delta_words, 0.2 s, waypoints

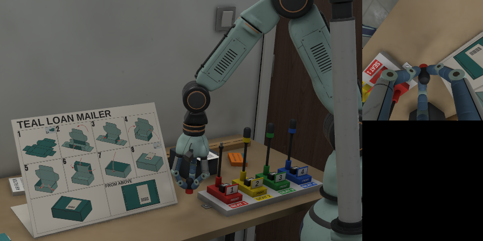R 59 624 1403, 0 100 0, -79 0 61, 15, tips 0 -13 145, 15 8 145, -15 8 145. Base. Camera 702, 2 30 95, 100 -5 0

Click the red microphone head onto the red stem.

R right 12 up 44 away 26 tipaway 0 close 15t500519489i474485481m526485482 B500500500
